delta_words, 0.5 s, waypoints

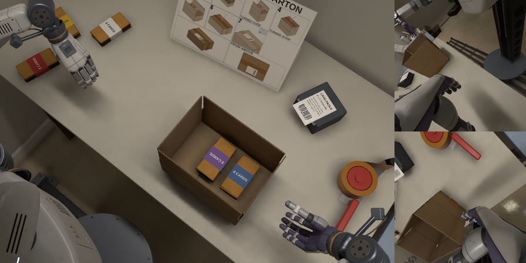R 230 1069 165, -78 21 60, 17 98 -12, 96, tips 15 -12 123, 21 105 125, 4 106 126, -13 107 122, -28 104 102. L -363 1170 599, -6 100 8, -63 -10 77, 86, tips 15 4 125, 21 -97 126, 4 -97 125, -13 -98 122, -28 -98 106. Base. Camera 1317, 0 94 33, 100 0 0

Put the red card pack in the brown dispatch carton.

R right 0t500500500i500501500m500500500r500500500l500500500 L left 169 down 69 away 94 cw 5 close 1t500500500m500500500r500500500l500500500 B500500500
